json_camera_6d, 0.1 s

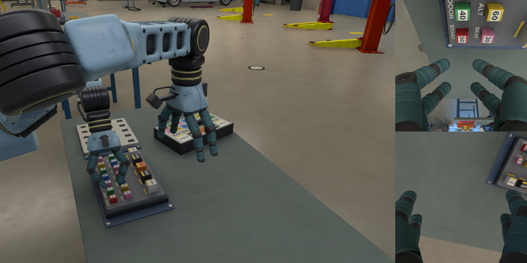R -25 21 672, -2 89 46, -68 -35 64, 112, tips 19 -66 131, 19 66 131, -19 66 131, -19 -66 131. L -232 131 829, 18 98 4, 90 -18 39, 28, tips 18 22 131, 19 -22 131, -19 -22 131, -19 22 131. Base. Camera 599, 2 -89 -46
{"right": {"position": [-0.025, 0.021, 0.672], "rotation": [-0.731, 0.296, -0.615, -0.682, -0.347, 0.644], "gripper": 0.112, "thumb": [0.019, -0.066, 0.131], "index": [0.019, 0.066, 0.131], "middle": [-0.019, 0.066, 0.131], "ring": [-0.019, -0.066, 0.131]}, "left": {"position": [-0.232, 0.131, 0.829], "rotation": [-0.393, 0.034, 0.919, 0.902, -0.182, 0.392], "gripper": 0.028, "thumb": [0.018, 0.022, 0.131], "index": [0.019, -0.022, 0.131], "middle": [-0.019, -0.022, 0.131], "ring": [-0.019, 0.022, 0.131]}, "base": [0.000, 0.000, 0.000]}

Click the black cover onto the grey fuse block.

{"right": {"position": [-0.025, 0.021, 0.672], "rotation": [-0.731, 0.297, -0.615, -0.682, -0.346, 0.644], "gripper": 0.112, "thumb": [0.019, -0.066, 0.131], "index": [0.019, 0.066, 0.131], "middle": [-0.019, 0.066, 0.131], "ring": [-0.019, -0.066, 0.131]}, "left": {"position": [-0.231, 0.131, 0.829], "rotation": [-0.392, 0.034, 0.919, 0.902, -0.182, 0.392], "gripper": 0.029, "thumb": [0.018, 0.022, 0.130], "index": [0.019, -0.022, 0.131], "middle": [-0.019, -0.022, 0.131], "ring": [-0.019, 0.022, 0.131]}, "base": [0.003, 0.000, -0.028]}
